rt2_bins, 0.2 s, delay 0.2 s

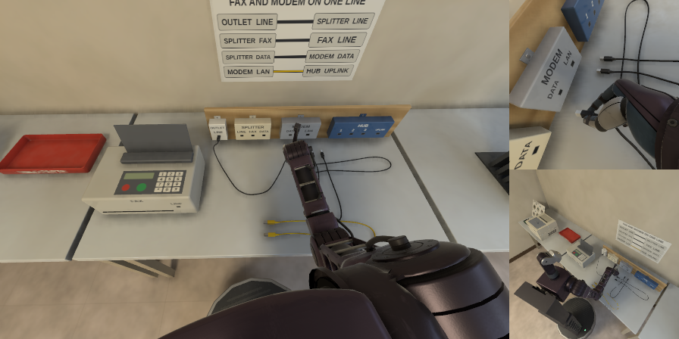R 556 -304 58, 79 21 -58, -19 -81 -55, 1, tips 13 29 105, 14 47 106, 5 37 53, -8 36 47, -18 35 43. Base. Head -19 55. Camera 119 -25 654, 54 -18 -82, -32 -95 0

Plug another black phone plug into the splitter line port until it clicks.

0 135 145 128 155 123 126 255 128 127 128 128 128 128 128 128 128 128 128 128 128 128 128 128 128 128 128 128
